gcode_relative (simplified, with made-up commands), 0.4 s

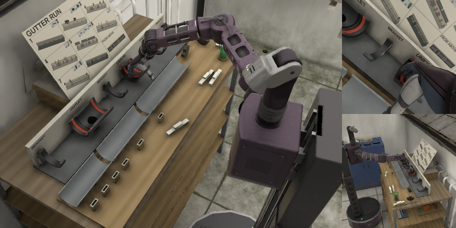R 548 -358 93, -25 9 -96, 95 -18 -26, 81, tips 12 -16 100, 18 96 100, 3 97 102, -10 97 98, -23 95 81. Base. Camera 127 654 1116, 18 -63 -75, -96 -29 2

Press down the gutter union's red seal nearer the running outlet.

G91 G1 X-2.1 Y-0.1 Z-2.9
